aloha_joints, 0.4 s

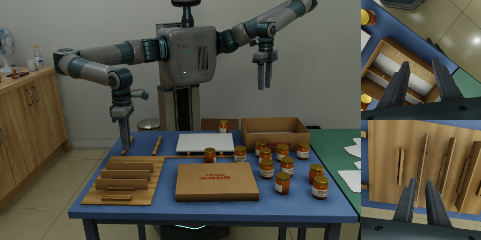R joints 97 74 -103 105 -90 85 -30, 522 -509 117, -2 -2 -100, 86 -50 0, 18. L joints 127 42 -121 131 -72 70 -86, 447 196 225, -1 1 -100, -26 96 1, 42. Torso joints 673. Base. Camera 1588 -747 603, -86 38 -35, 42 91 -5
[2.212, 0.725, -2.106, 2.283, -1.249, 1.227, -1.503, 0.33, 1.696, 1.295, -1.793, 1.826, -1.575, 1.486, -0.516, 0.14, 0.673, 0.000, 0.000, 0.000]

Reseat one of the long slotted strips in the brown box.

[2.146, 0.603, -2.158, 2.198, -1.304, 1.126, -1.104, 0.37, 1.696, 1.295, -1.793, 1.826, -1.574, 1.485, -0.516, 0.14, 0.673, 0.000, 0.000, 0.000]
